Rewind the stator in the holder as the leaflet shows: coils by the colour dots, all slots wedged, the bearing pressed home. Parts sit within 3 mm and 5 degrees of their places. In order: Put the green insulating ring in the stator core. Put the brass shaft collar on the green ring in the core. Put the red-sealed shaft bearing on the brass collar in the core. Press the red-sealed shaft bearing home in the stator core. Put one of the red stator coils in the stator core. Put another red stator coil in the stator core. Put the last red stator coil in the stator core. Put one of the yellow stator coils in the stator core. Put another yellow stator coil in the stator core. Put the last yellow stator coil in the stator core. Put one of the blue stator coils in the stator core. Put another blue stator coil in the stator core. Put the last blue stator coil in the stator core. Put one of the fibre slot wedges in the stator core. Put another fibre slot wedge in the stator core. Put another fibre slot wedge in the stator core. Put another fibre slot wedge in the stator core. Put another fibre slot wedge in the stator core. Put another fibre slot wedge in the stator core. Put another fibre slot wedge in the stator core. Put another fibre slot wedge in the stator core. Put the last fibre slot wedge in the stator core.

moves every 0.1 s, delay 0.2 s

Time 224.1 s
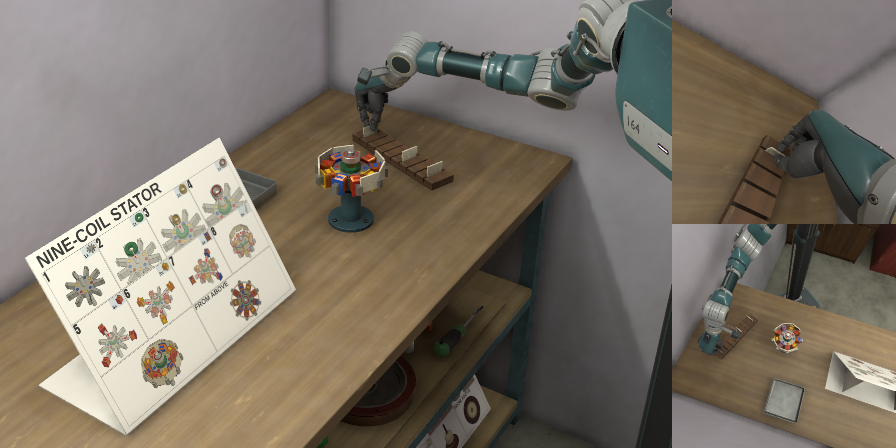C534 R510752730501600499440501580000t515538625i517556626m506544574r490541565l478539559e596697667

Rt500504498i500495498m500500499
Rt500508496i501493497m500500497r500500497l501500497
Ri501494497
Ri501496498m500500497r500500497
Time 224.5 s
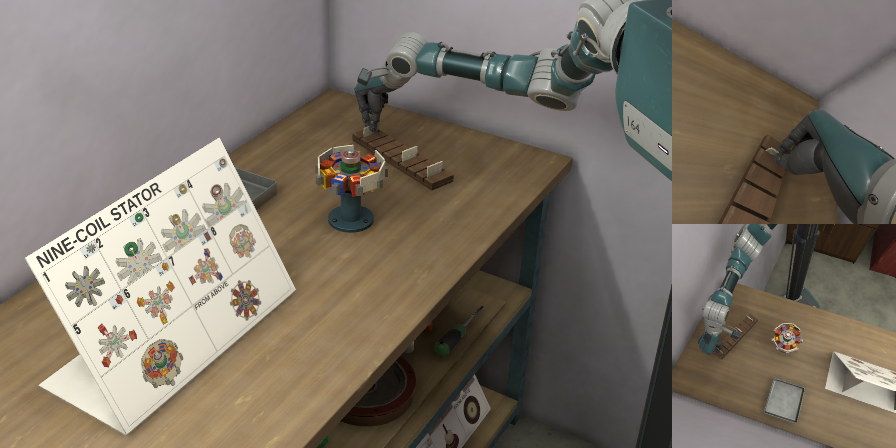C534 R510752730501600500440501580000t515538625i516552626m506544574r490541565l478539559e596697667

Rt501509497m500500497r500500497l501500498
hold
Rm500500497r500500497l500501498
hold
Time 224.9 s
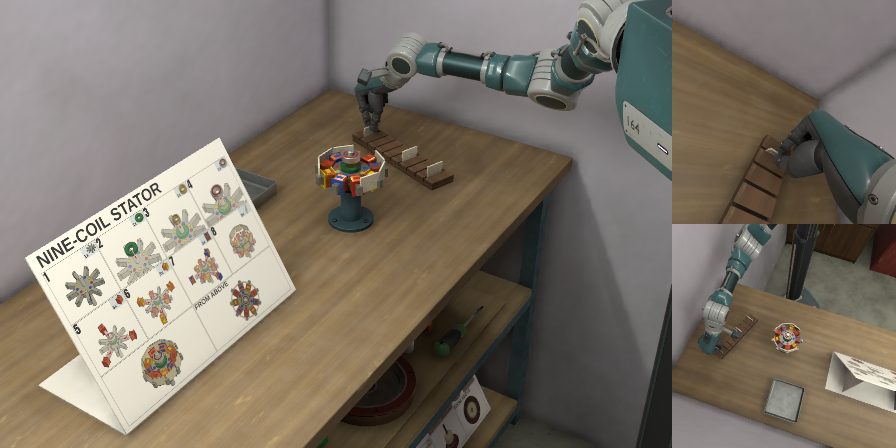C534 R510752730501600500440501580000t515538624i517551625m506544570r490541562l479539556e596697667

R502498498i500497498m500500497r500501498l500501498
hold
hold
Rm500500498r500501499l500501499
hold
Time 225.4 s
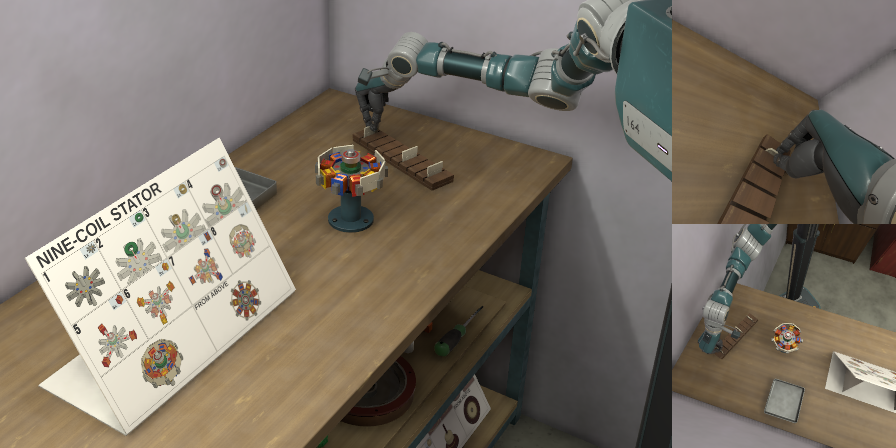C534 R511752730501600500440501580000t515537625i517551625m507544566r490541559l478541553e596697667

R500497499
R499488499500499500500
R495478499500497500500
R484469498500491500500
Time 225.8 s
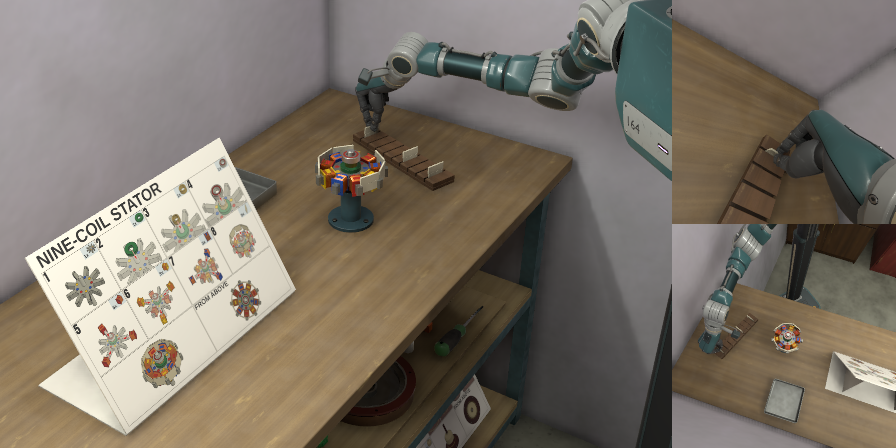C534 R511752730501600500440501580000t515537625i517551625m507544564r490542558l478542552e596697667

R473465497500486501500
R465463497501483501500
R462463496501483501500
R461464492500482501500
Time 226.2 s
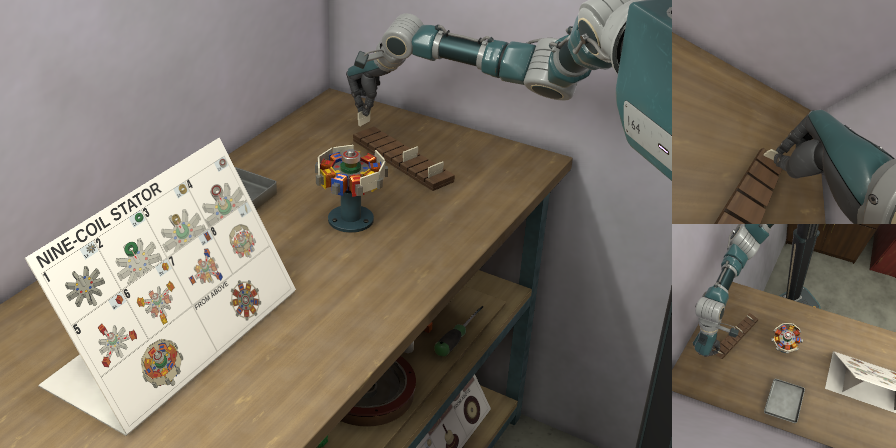C534 R504741729501600499431501573000t515538624i517551625m507544564r490542558l478542552e593692670

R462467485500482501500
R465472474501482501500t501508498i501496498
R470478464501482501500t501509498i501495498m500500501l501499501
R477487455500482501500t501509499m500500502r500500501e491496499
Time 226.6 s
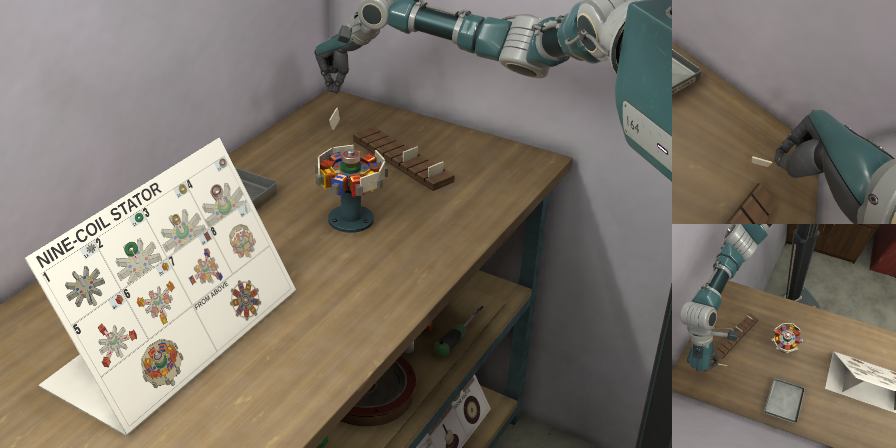C534 R488726726500600500415500553000t515540624i517549625m507544564r490542558l478542552e582683674

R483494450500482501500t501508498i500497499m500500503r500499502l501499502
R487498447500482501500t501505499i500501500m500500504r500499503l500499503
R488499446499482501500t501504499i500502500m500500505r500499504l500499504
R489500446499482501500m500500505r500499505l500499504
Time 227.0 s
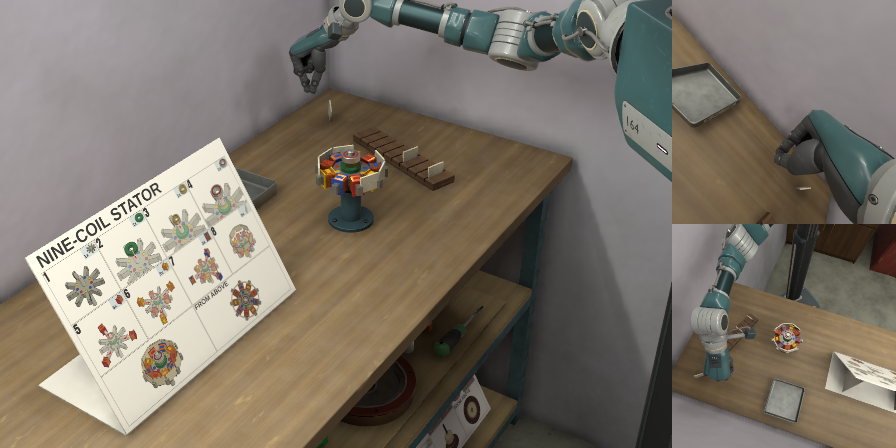C534 R476720710499600501404499529000t514539625i517549625m507544566r490542559l479541553e578680674

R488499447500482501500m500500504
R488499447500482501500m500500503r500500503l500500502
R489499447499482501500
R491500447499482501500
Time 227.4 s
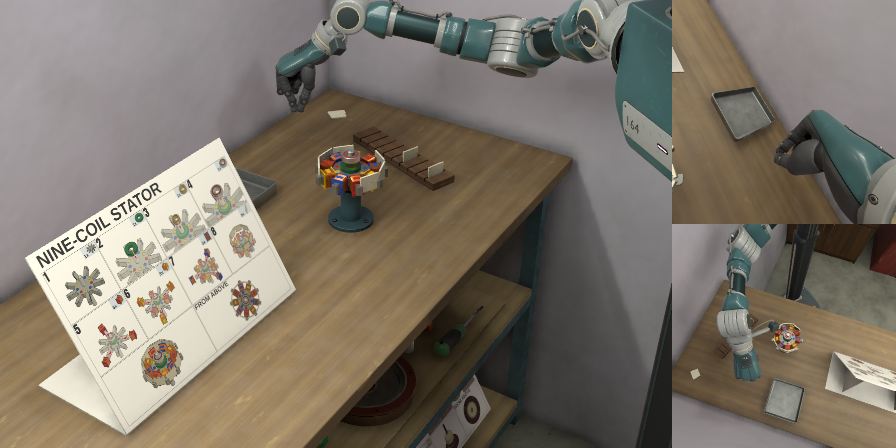C534 R470720688498600501400498504000t514539625i517550625m507544572r490540564l479539558e576683672

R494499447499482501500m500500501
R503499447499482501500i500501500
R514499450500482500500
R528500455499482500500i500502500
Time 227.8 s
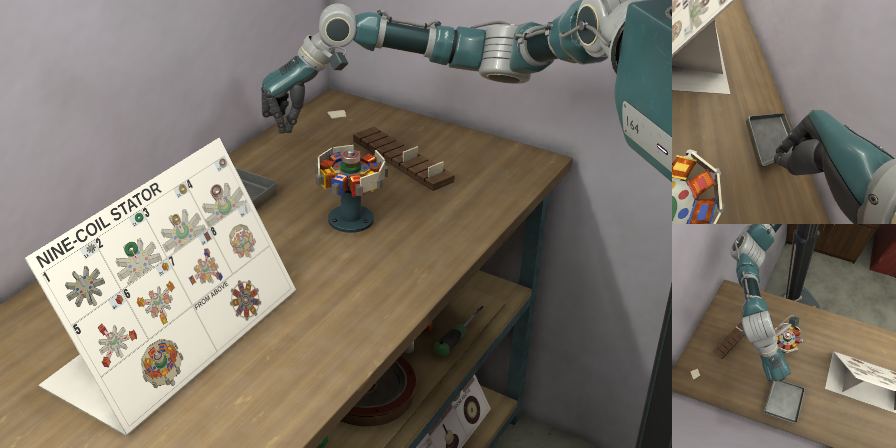C534 R466721666497600500403497477000t514539625i517550625m507544574r490540566l478539559e571685669

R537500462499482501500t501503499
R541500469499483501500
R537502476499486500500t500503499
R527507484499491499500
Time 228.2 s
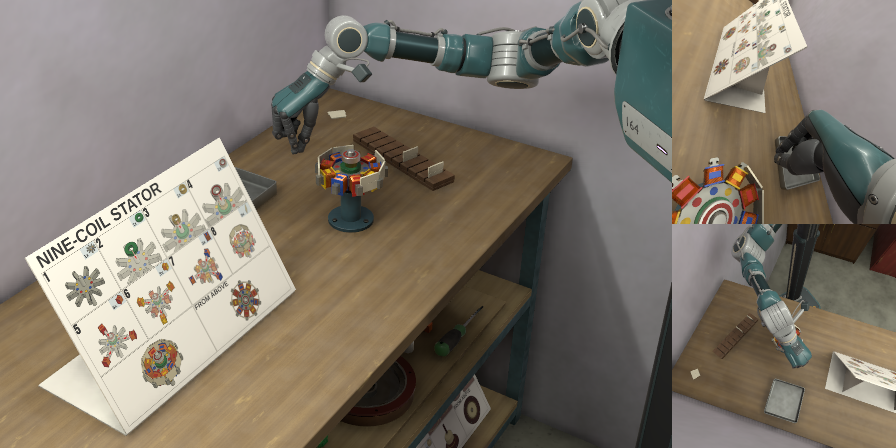C534 R474721647496600498412496453000t515539625i517550625m506544574r490541566l478539559e577688669

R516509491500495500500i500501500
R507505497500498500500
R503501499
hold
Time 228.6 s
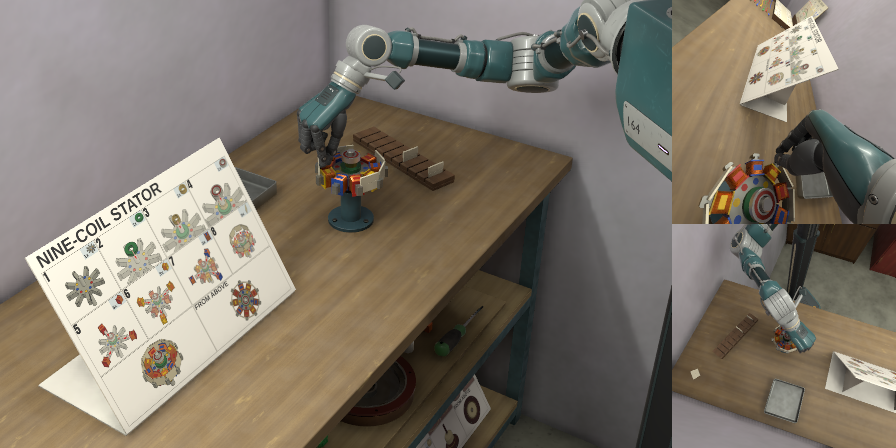C534 R486723639496600497420495441000t514539625i517550625m506544574r490541566l478539559e585691670

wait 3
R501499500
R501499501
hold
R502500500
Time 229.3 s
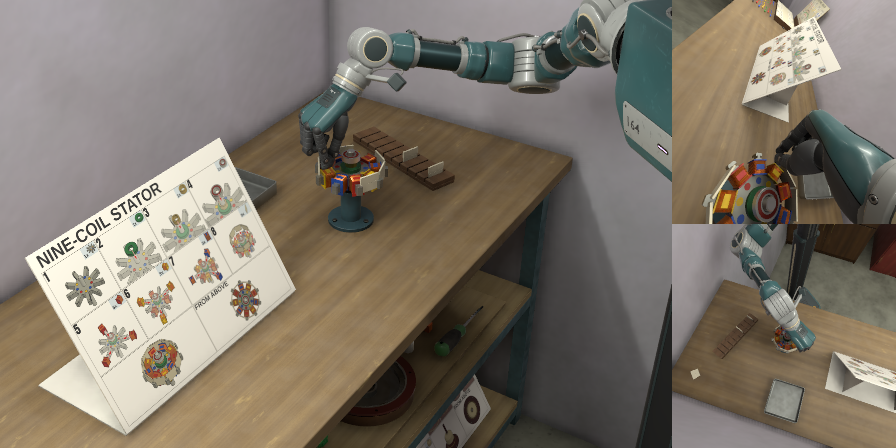C534 R486723639496600497420495440000t514539625i517550625m506544574r490541566l478539559e585691669

R502500499
Ri500502500
Rt500501499i499503500
Rt500497499i499507501
Rt500493499i498513501
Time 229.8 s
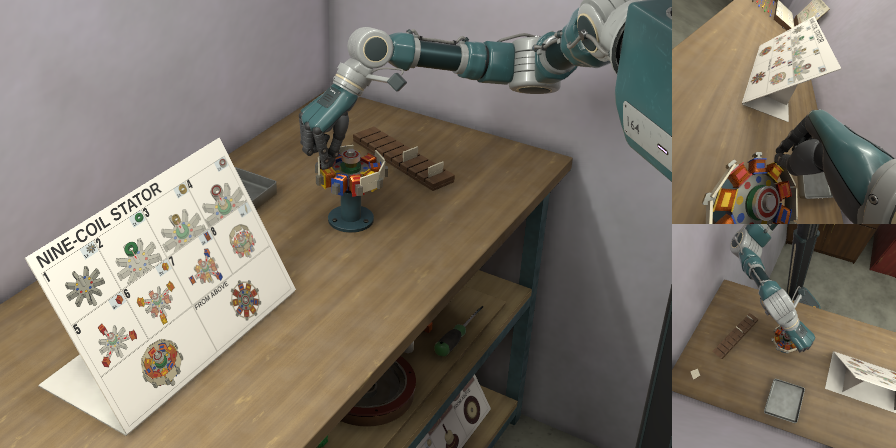C534 R486724640496600497420495440000t514539625i517550625m506544574r490541566l478539559e585691670

Ri498514502
Ri499507499
Ri500501499
hold
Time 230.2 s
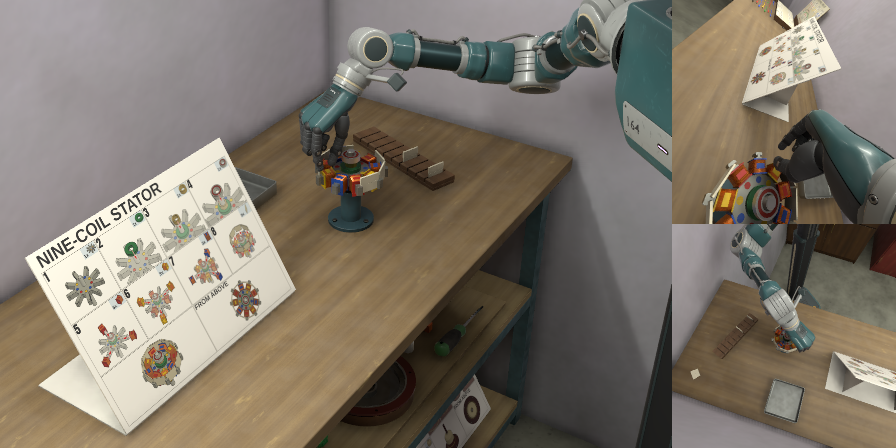C534 R486724640496600497420495440005t514533624i515562627m507544574r490541566l478539559e585691669

hold
R501496499t501500501
R501491500
R501483500
R502477500t500501500
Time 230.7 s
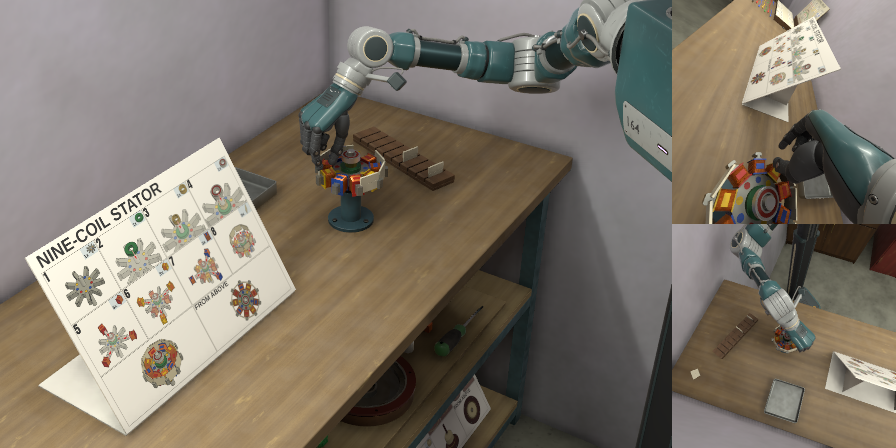C534 R486723640496600497420495440006t515532624i516562626m507544574r490541566l478539559e585691670

R502475499
R501476499
R501484499
hold
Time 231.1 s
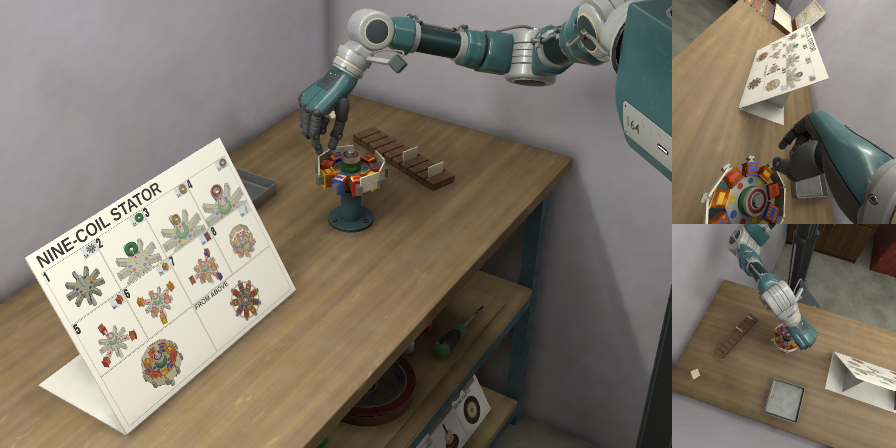C534 R486714640496600497420495440005t515532625i516562626m507544574r490541566l478539559e584688671

hold
hold
R505497504500503500500
R509496510500507500500
R514501517500512500500
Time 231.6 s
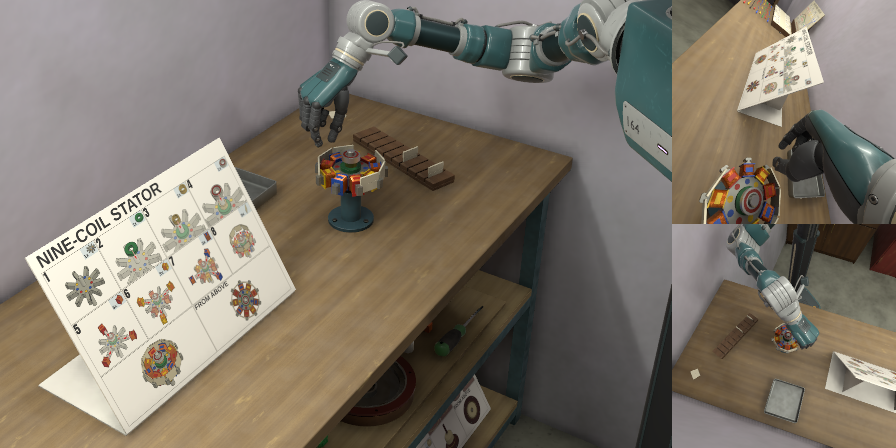C534 R486711640496600497420495440005t515533625i516562626m507544574r490541566l478539559e583686672

R517508522500516499500
R519512524501518499500
R519513525501518499500
R519514525501519500500
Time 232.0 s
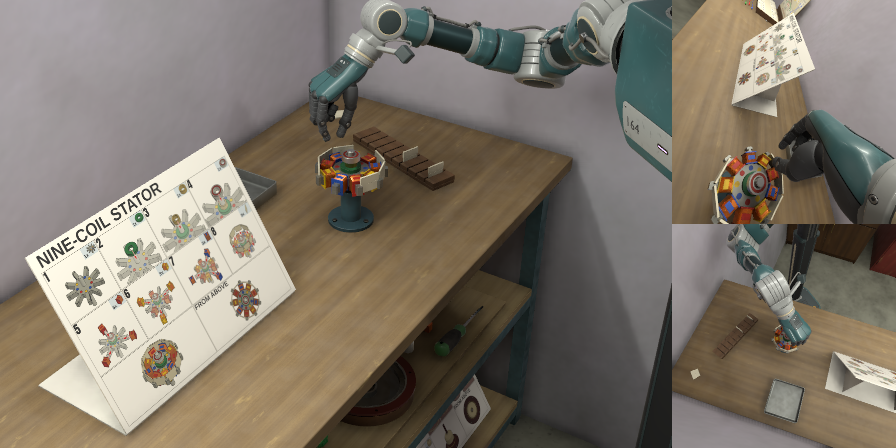C534 R491712646496600497411496454005t515533625i516562626m507544574r490541566l478539559e590690671

R519514525501519500500
R519514525500519499500
R519514525500519499500
R519514525500519499500
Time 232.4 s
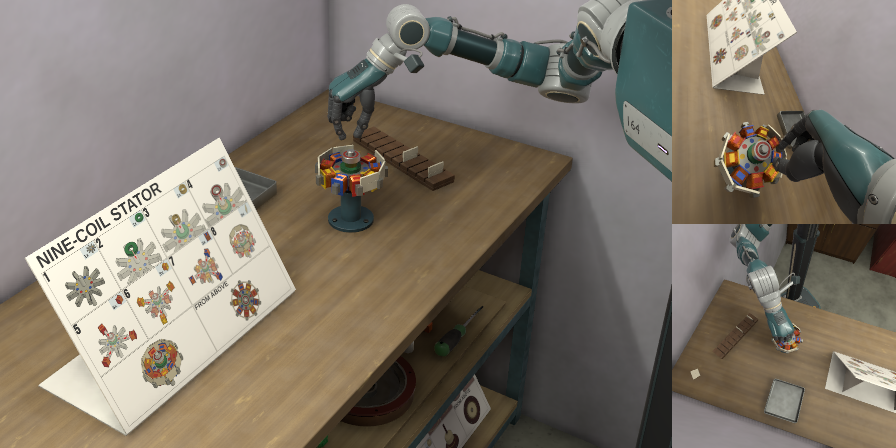C534 R499718657496600499402496479005t515533625i516562626m507544574r490541566l478539559e602695668

R519514525501519499500
R519514525501519499500
R518514525501519499500
R518513525500519499500
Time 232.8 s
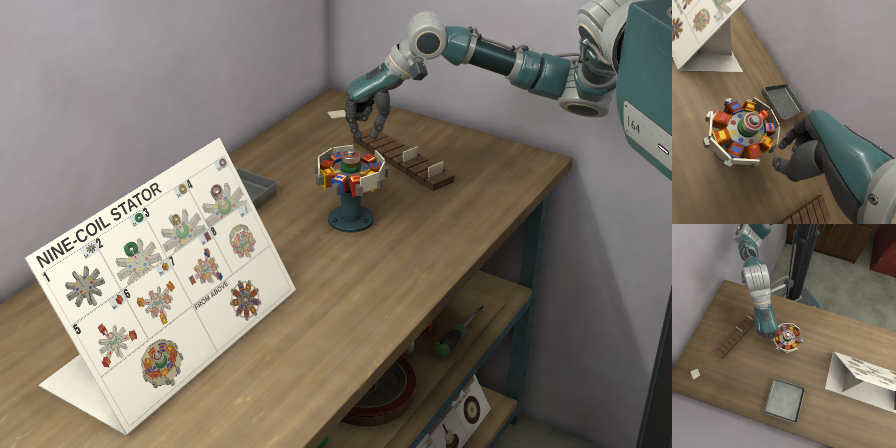C534 R507724668497600500400497507005t515533625i516562626m507544574r490541566l478539559e611700663

R518514525500519499500
R519514525500519499500
R518514525500518499500
R518514525500518499500
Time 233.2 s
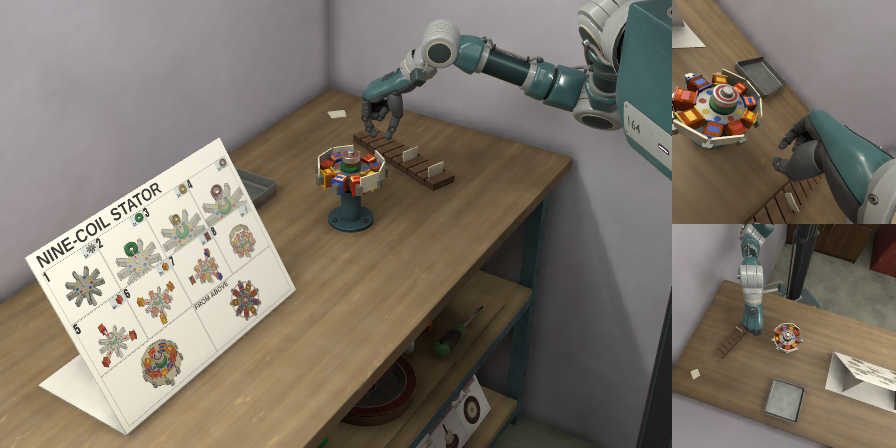C534 R514730679499600500406499534005t515533625i516562626m507544574r490541566l478539559e617704658

R518514525500519499500
R518514525500519499500
R517514525501519499500
R517515523500518499500
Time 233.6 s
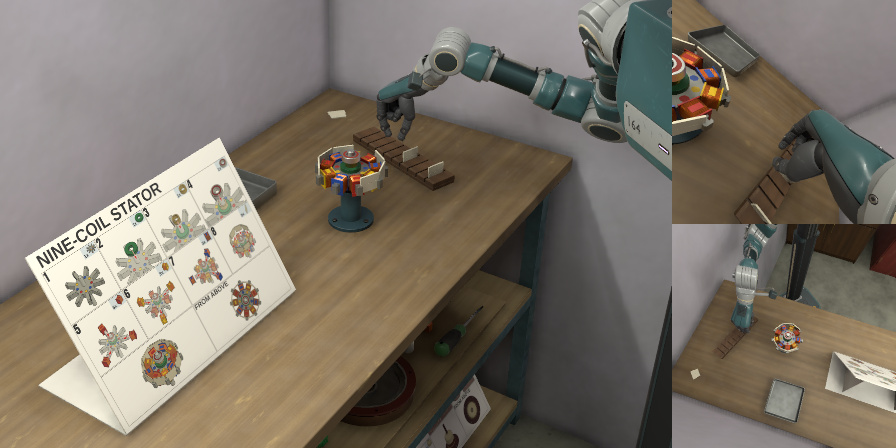C534 R521735689500600500416500555005t515533625i516562626m507544574r490541566l478539559e620707653

R515515521500516500500
R511516515500512500500
R507515509501507500500
R503509503
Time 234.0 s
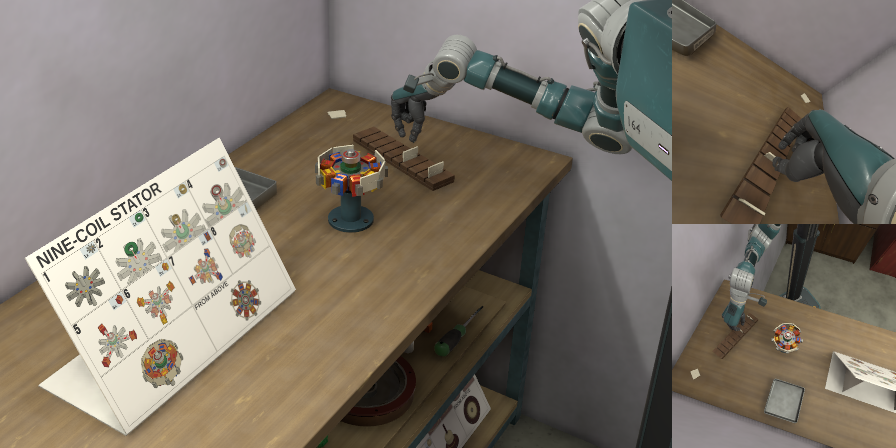C534 R530742700501600499436501577005t515533625i516562626m507544574r490541566l478539559e620710649

R501504500
hold
hold
hold
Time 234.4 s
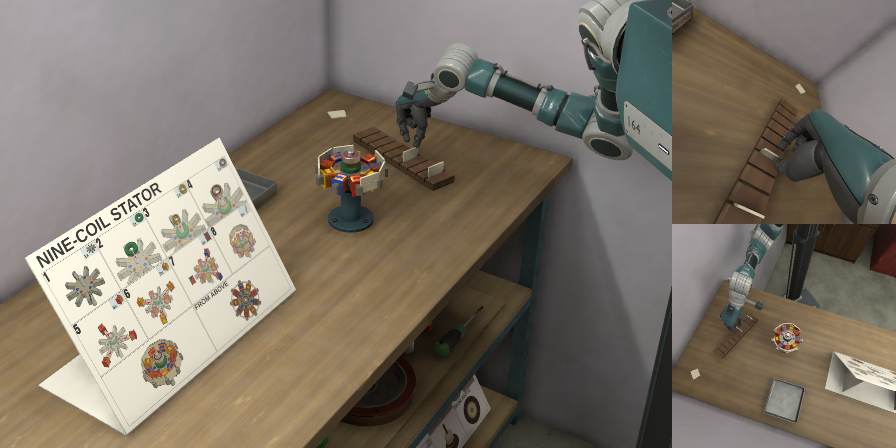C534 R531747703501600499441501581005t515533625i516562626m507544574r490541566l478539559e620712647

hold
hold
R499499498
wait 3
R500506499
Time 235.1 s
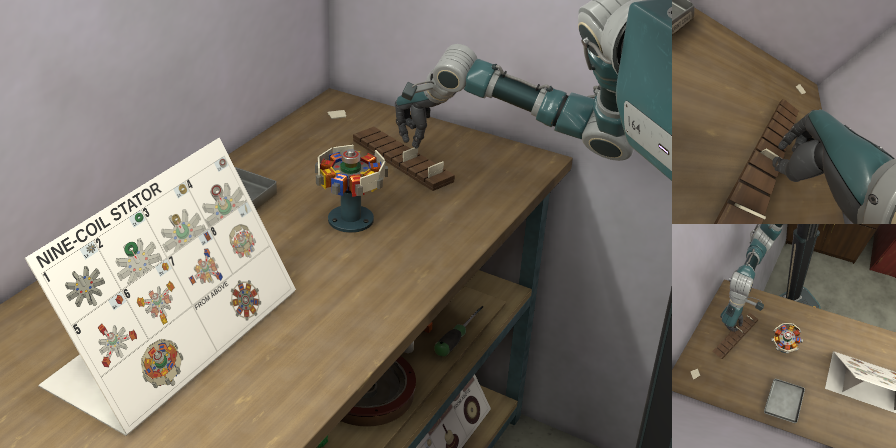C534 R531747702501600500441501581005t515533625i516562626m507544574r490541566l478539559e620712647

R501512499t500504500i500497500
R501513498t500506500i500495500
R500510499500499500500i500495500
R500505499t500506500i501494500
Rt500505500i501494500
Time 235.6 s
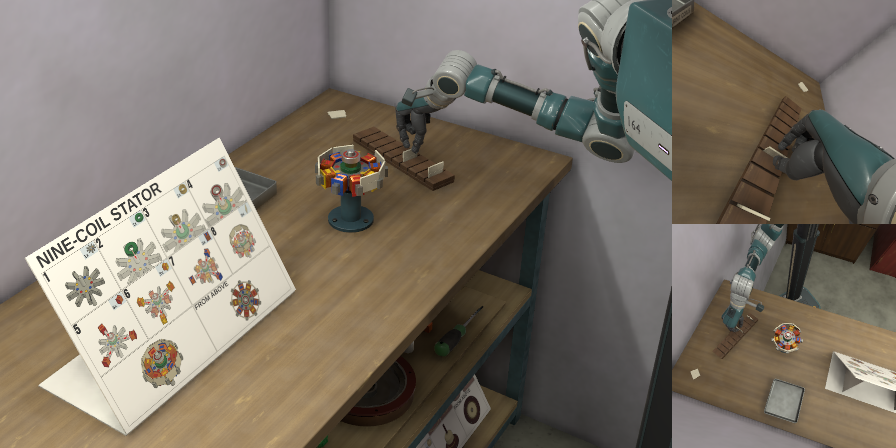C534 R531751702501600500441501581001t515536625i516559626m507544574r490541566l478539559e620713645

Rt500503499
R500500499t500507497i501491497m500500498r500500498l501500499
Rt501508497i501492497m500500497r500500497l501500497
Rt501510497m500500497
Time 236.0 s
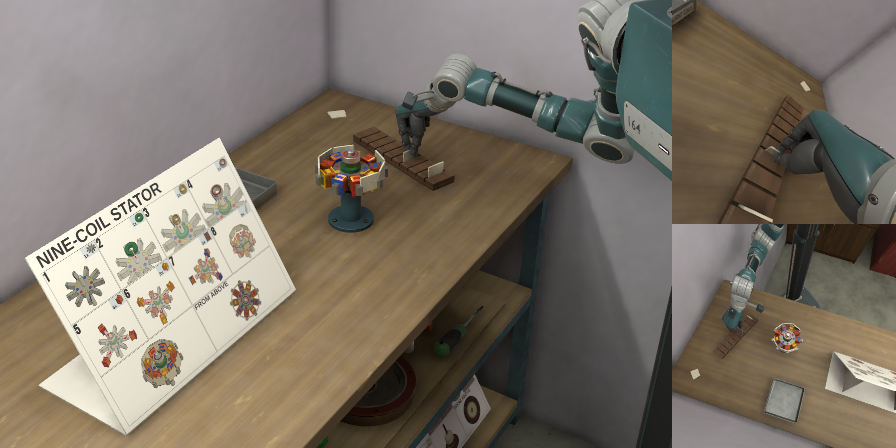C534 R531752702501600500440501580000t515540625i516554626m507544574r490541566l478539559e620713645

Rt501509497i501496498m500500497r500500497l500500498
Rm500500497r500500497l500500498
R500498499m500500497l500500498
R500490498500499500500m500500497r500500497l500501498
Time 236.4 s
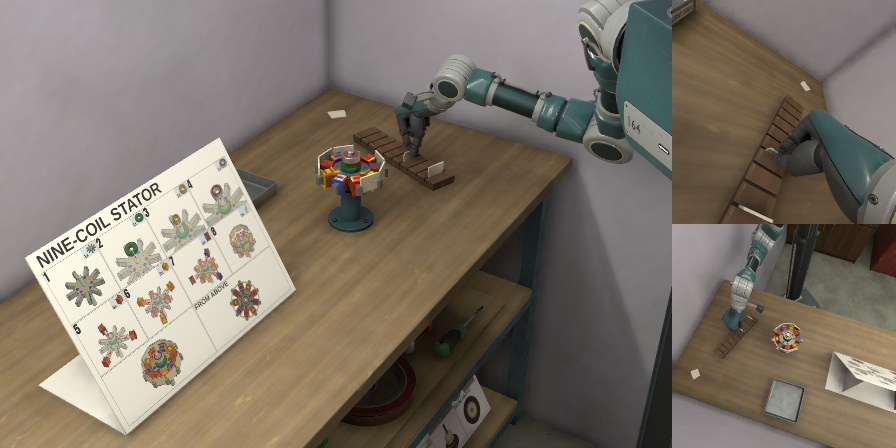C534 R531752702501600500440501580000t515538625i517551625m507544571r490540562l479540556e620713645

R499480497500497500500
R495472491500492500500m500500497r500501498l500501498
R491467486500486500500
R488465481500482500500
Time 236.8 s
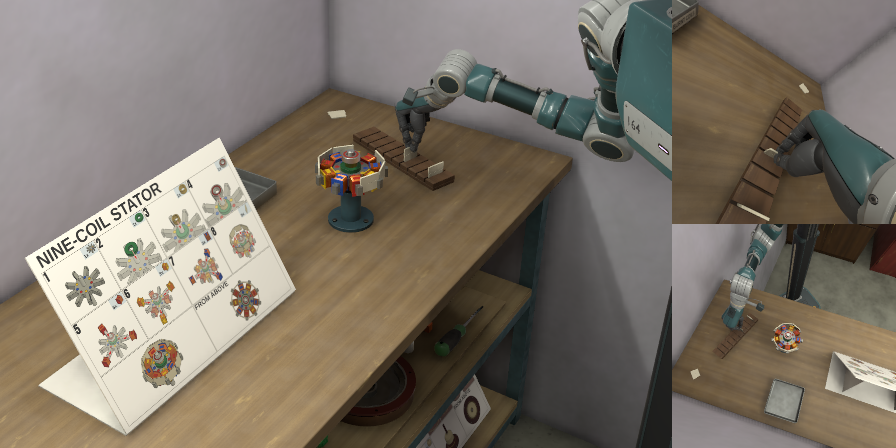C534 R531748702501600499439501579000t515538625i517551625m507544567r490540559l479540554e620712646

R487464479501481501500r499501499
R485464477500480501500
R485465477500480500500e495483522
R484466476500480501500e492483521
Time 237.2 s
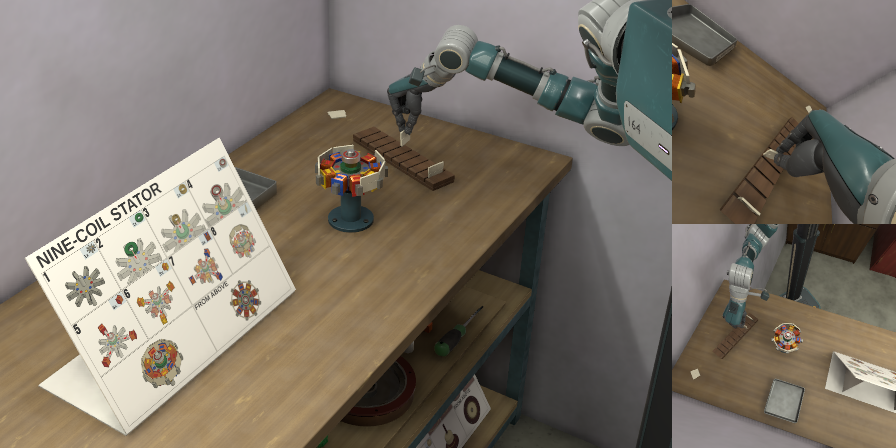C534 R526734695500600500422500563000t515538625i517551625m507544565r490541558l478541553e621707653

R484467475500481501500
R482470472500481501500
R480474470500480501500t502510497i500497498
R478481467500480501500
